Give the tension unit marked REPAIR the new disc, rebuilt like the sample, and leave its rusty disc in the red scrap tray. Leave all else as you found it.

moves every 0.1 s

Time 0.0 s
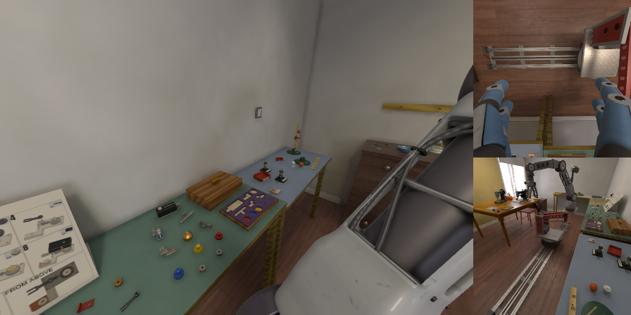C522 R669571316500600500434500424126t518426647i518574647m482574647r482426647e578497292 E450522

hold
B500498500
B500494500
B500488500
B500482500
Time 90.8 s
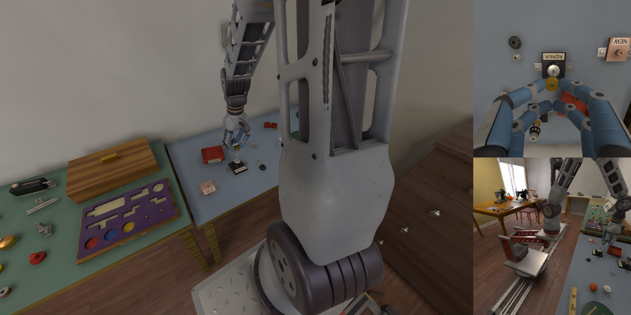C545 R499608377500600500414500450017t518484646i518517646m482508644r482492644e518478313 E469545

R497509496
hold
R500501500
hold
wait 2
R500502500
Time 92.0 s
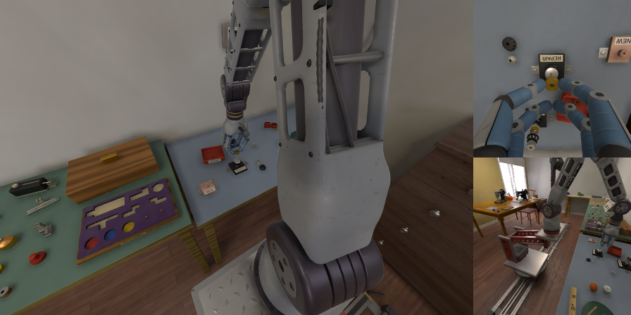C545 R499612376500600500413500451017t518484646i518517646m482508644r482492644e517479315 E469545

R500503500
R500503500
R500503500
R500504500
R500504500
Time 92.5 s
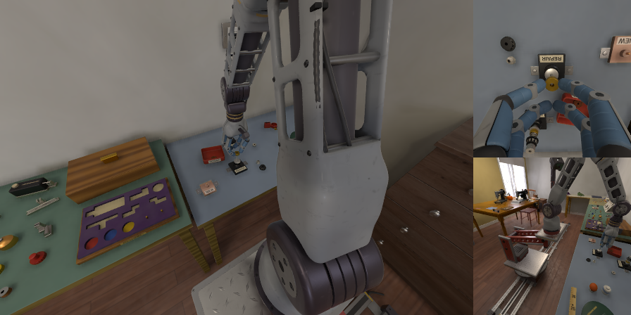C545 R499614376500600500413500451017t518484646i518517646m482508644r482492644e517480317 E469545

R500503500
R500503500
R500503500
R500502500
hold
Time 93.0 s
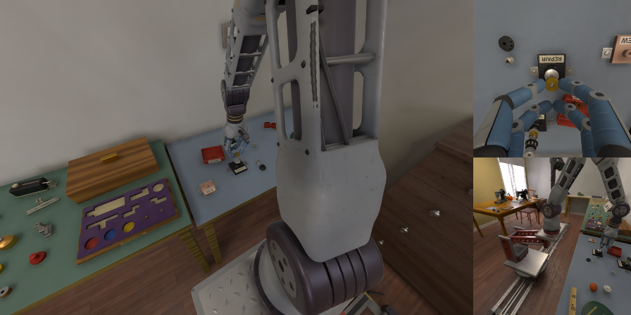C545 R499616376500600500413500451017t518484646i518517646m482508644r482492644e516480318 E469545

hold
hold
R500503500
R500506500
R500510500
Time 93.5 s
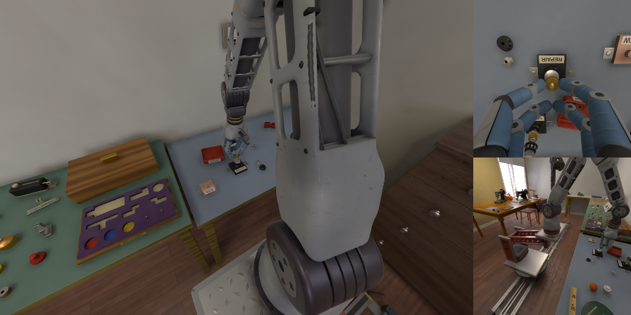C545 R499618376500600500413500451017t518484646i518517646m482508644r482492644e516481319 E469545

R500512500
R500511500
R500509500t500504499i500494498
R500507500t500501499i500498499
R500504500t500499500i500501500
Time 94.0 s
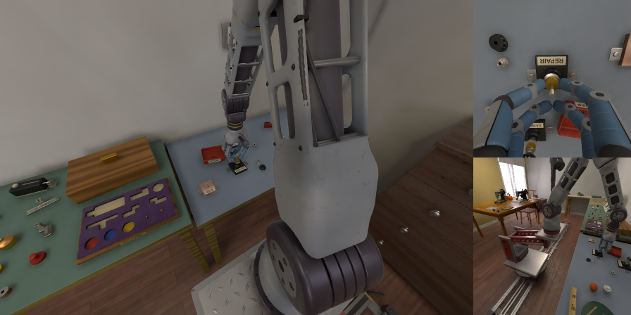C545 R499623376500600500413500451019t518483647i518517647m482508644r482492644e515483323 E469545

R500502500m500501500r500499500
Rt500499500i500501500m500502500r500498500
Rt500499500i500501500
R500499500t500497500i500503500m500504500r500496500
Rt500494500i500506500m500511502r500489502
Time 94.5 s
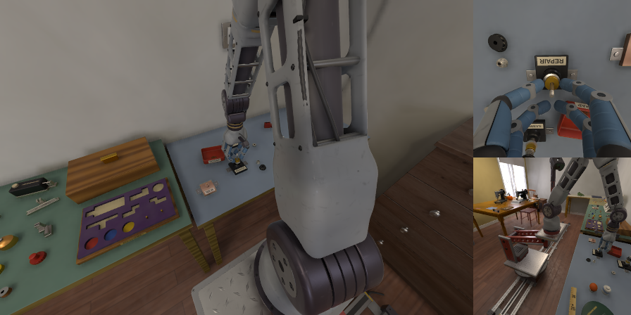C545 R499623376500600500413500451024t518480647i518520647m482511644r482489644e515483323 E469545

Rm500512502r500488502
Rm500511502r500489502
R500499500t500500499i500500499m500505501r500495501
R500497500t500501500i500499500m500503501
R500493500r500499501
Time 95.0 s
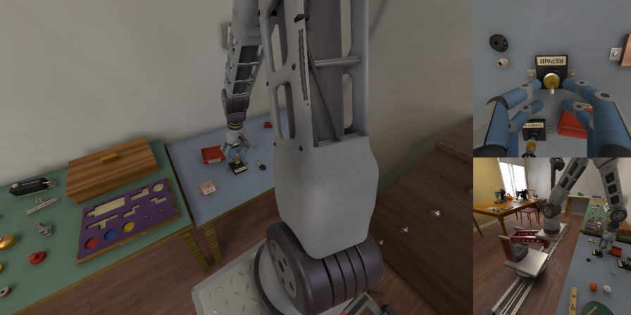C545 R499622376500600500413500451031t518477646i518523646m482523646r482478646e515483322 E469545

R500490500
R500486500
R500482500
R500480500
R500482500
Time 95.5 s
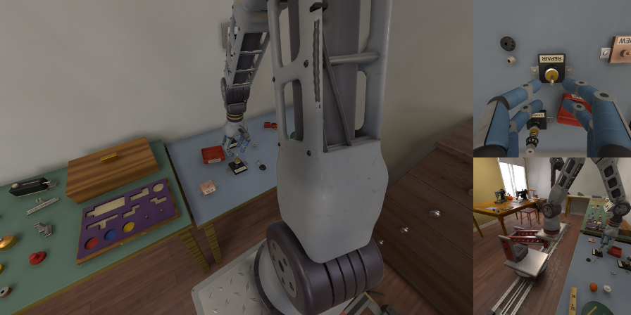C545 R499613376500600500413500451030t518477647i518523647m482523646r482477647e517479317 E469545

R502483500
R506484501
R514485504
R528489507
R539496510
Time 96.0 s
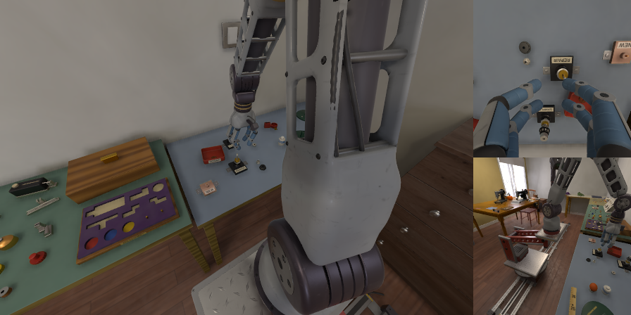C545 R508606378499600500413500451030t518477647i518523647m482523646r482477647e521477312 E469545

R542505510
R536516509
R526529507500499499500
R516537504
R507535502
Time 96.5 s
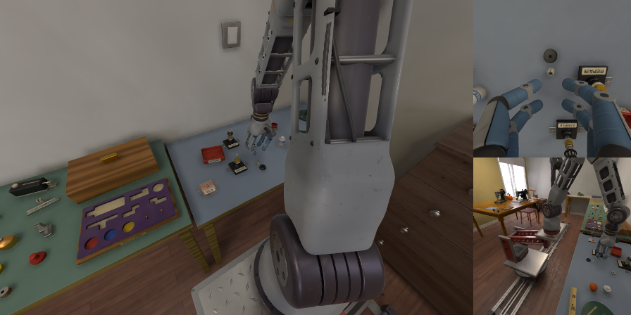C545 R523619382500600499413500450030t518477647i518523647m482523646r482477647e527481322 E469545

R501527500
R500520500
R500513500
hold
hold
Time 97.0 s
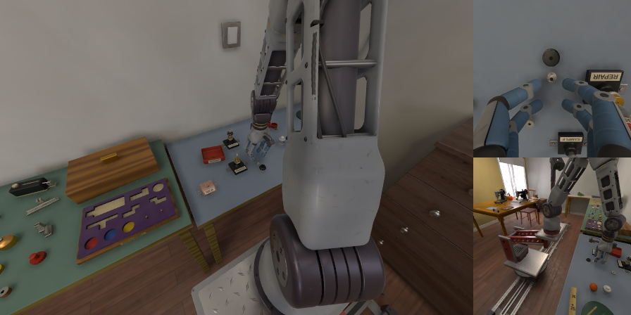C545 R523627382500600500413500450030t518477647i518523647m482523646r482477647e527486329 E469545

hold
hold
R500505500
R500510500
R500512500
R500512500
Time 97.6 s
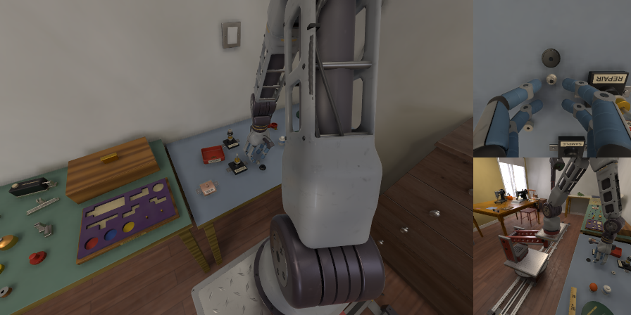C545 R523630382500600500413500450030t518477647i518523647m482523646r482477647e526487331 E469545

R500510500
R500507500
hold
hold
hold
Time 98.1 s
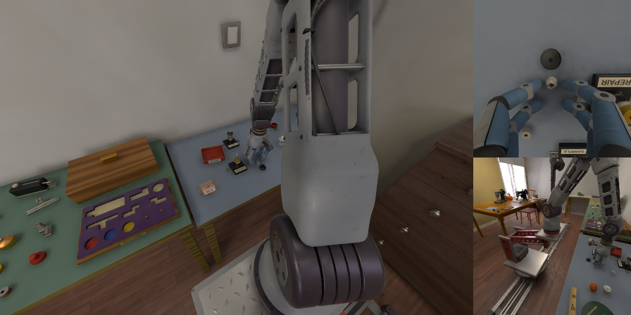C545 R523633382500600500413500450030t518477647i518523647m482523646r482477647e526489333 E469545

hold
R501501500t500502500i500498500m500499500r500502500
Rt500505500i500495500m500495500r500506500
Rt500508500i500491500m500492500r500509500
Rt500510500i500489500m500489500r500511500
Rt500503499i500495499m500496499r500505499
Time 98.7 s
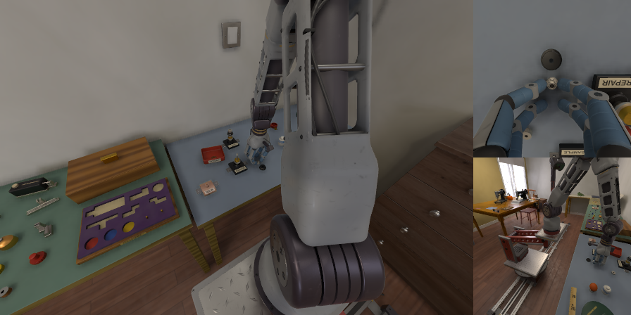C545 R523633382500600500413500450013t518486647i518515647m482515647r482486647e526489333 E469545

Rt500506497i500490496m500491496r500510496
Rt500510495i500485493m500487494r500513493
Rt500512496i500485494m500487495r500514494
R500499500r500509496
R500497500
